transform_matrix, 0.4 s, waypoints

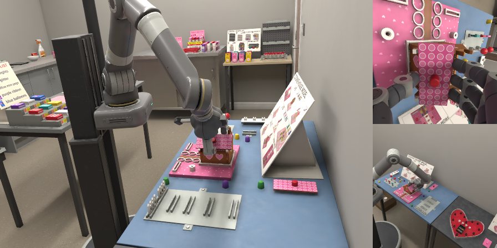R 432 -270 116, 16 62 -77, 18 75 64, 53, tips 0 -39 176, 30 37 178, 0 37 178, -30 37 178. Base. Camera 410 -1261 546, -6 94 -34, 100 4 -9
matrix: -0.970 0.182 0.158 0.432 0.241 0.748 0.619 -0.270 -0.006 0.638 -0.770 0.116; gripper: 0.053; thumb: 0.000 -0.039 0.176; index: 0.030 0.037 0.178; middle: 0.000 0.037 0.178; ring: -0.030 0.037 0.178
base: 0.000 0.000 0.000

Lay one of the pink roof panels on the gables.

matrix: -0.970 0.182 0.158 0.432 0.241 0.748 0.618 -0.270 -0.006 0.638 -0.770 0.116; gripper: 0.065; thumb: 0.000 -0.046 0.176; index: 0.030 0.044 0.178; middle: 0.000 0.044 0.178; ring: -0.030 0.044 0.178
